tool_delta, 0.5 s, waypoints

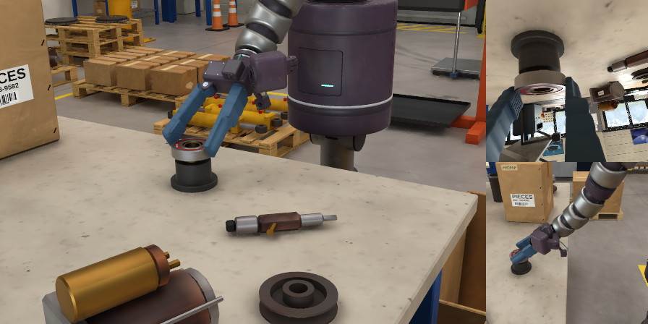R -71 373 1062, -38 61 -70, 88 0 -47, 78. Camera 456, -1 36 93, 100 2 0

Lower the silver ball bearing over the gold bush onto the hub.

R507500505500500500482
